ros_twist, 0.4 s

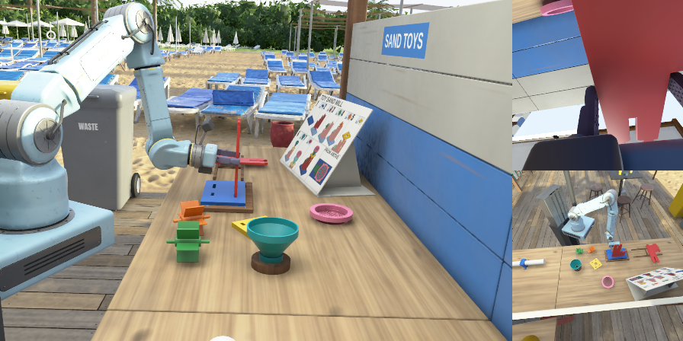R 547 -197 127, 47 -88 -11, 88 47 -1, 72. Base. Camera -527 -778 439, 87 42 -27, 44 -89 4

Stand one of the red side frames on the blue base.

twist: {linear: {x: -0.008, y: 0.010, z: 0.010}, angular: {x: 0.02, y: -0.01, z: -0.02}}
gripper: {position: 0.072}
cmd_vel: {linear: {x: 0.000, y: 0.000}, angular: {z: 0.000}}
